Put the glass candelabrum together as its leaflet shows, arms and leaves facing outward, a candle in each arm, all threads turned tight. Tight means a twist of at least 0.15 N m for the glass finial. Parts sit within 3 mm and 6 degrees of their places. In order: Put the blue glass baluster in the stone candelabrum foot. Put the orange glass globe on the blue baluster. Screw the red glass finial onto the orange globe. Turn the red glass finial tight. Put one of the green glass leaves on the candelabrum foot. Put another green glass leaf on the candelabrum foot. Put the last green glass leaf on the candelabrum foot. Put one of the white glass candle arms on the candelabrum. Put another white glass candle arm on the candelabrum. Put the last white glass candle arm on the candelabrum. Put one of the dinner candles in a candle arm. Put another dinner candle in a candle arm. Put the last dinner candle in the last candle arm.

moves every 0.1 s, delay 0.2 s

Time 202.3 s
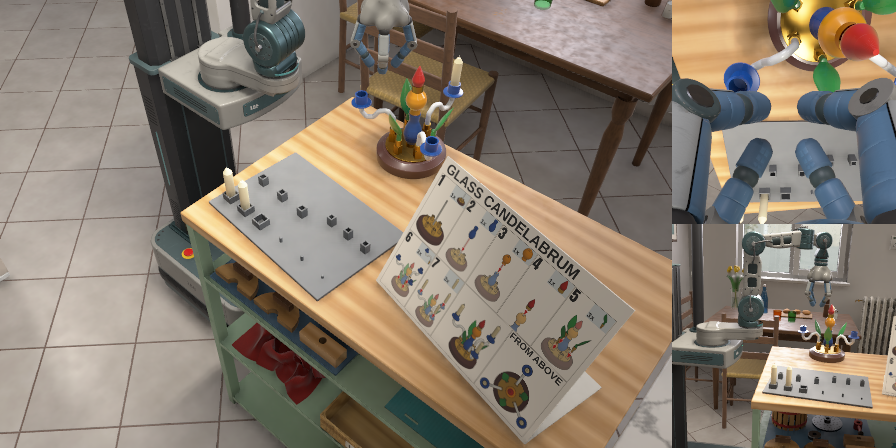C546 R518694555501600500493500400034t500473657i527500657m500526657r473500658e457634597

R454515473
R455516473500500500500
R456516472
R456516471
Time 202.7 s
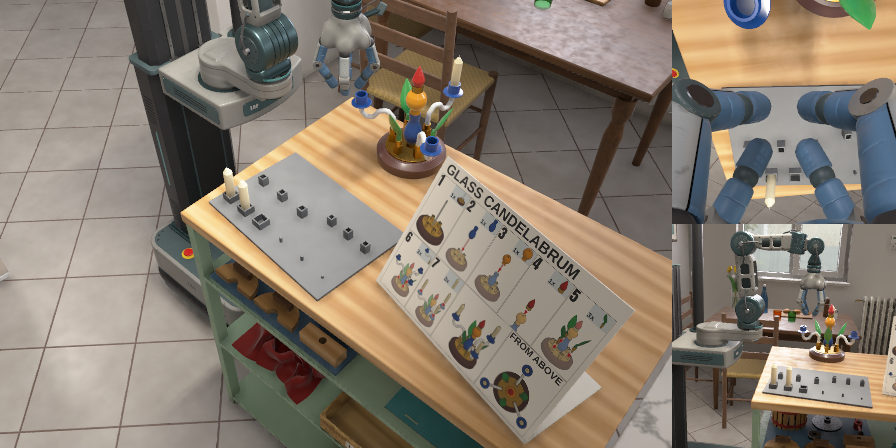C546 R501699545500600500492500400034t500474657i527500657m500526657r473500658e450635597

R456516471
R456517470500499501500
R457517470
R458518470
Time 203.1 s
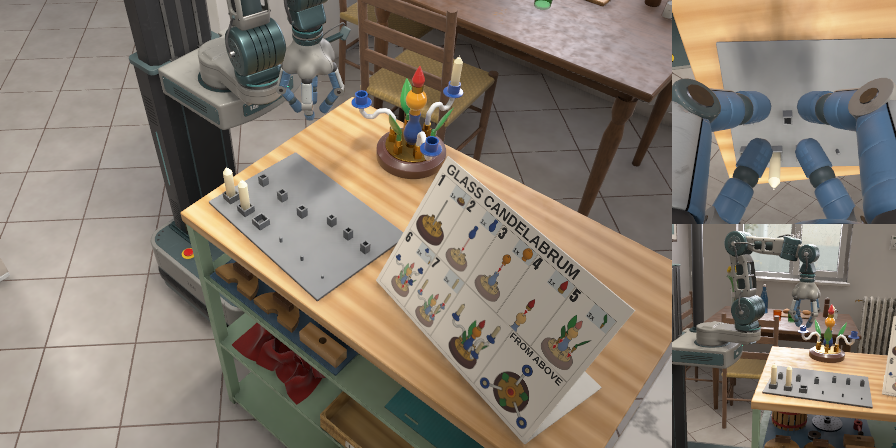C546 R482706533501600500493500400034t500474657i527500657m500526657r473500658e445635595

R458518470
R458518469499499500500
R459519469
R464521472
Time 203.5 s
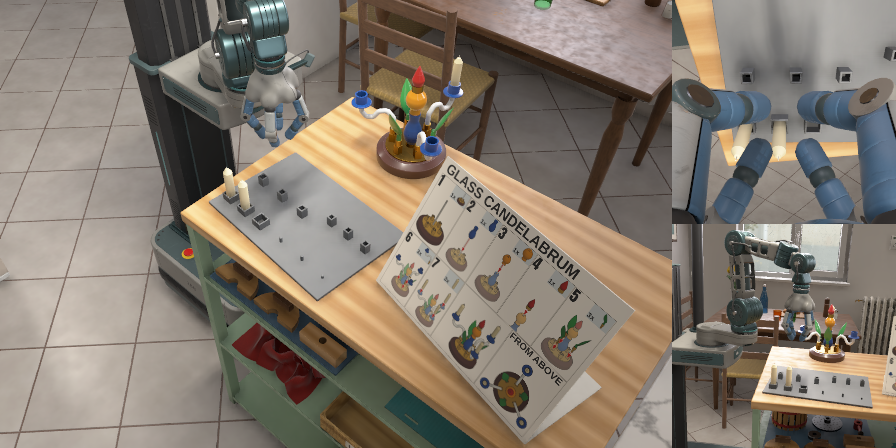C546 R464714520500600501494501400034t500474657i527500657m500526657r473500658e441634587

R471523477
R483522486
R494518495
R500509500
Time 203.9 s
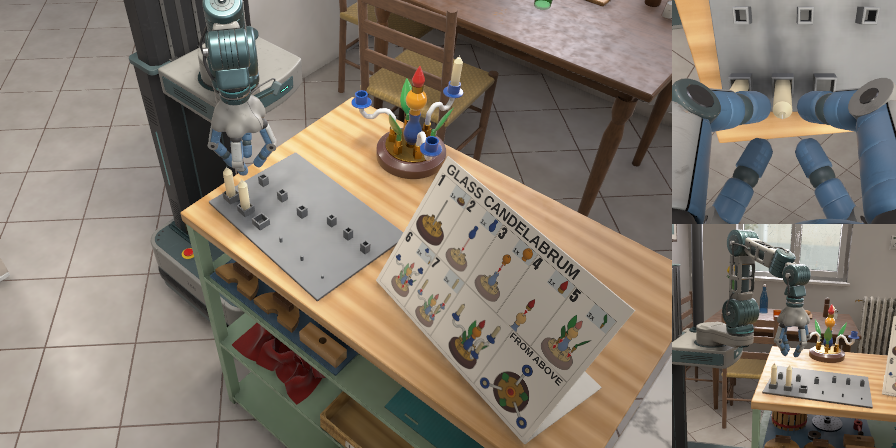C546 R448723509500600500495500400034t500474657i527500657m500526657r473500658e438634576

R501503501
hold
hold
hold
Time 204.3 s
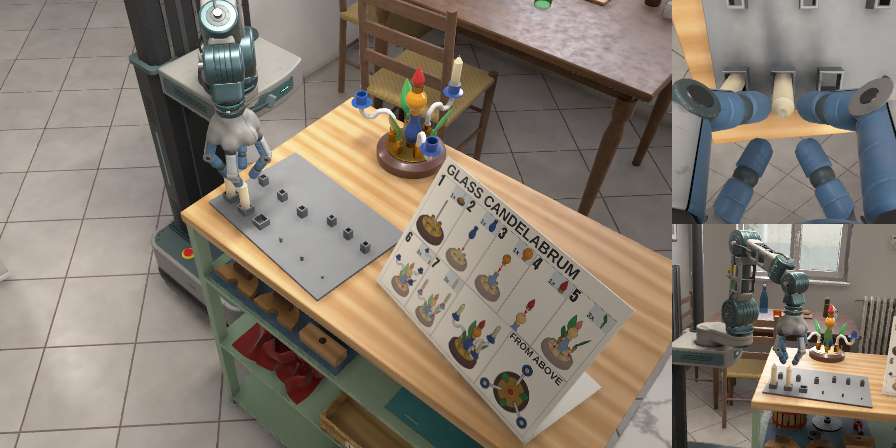C546 R447728507500600500495500400034t500474657i527500657m500526657r473500658e438634573

R501508501
R501517501
R501524501
R500526501
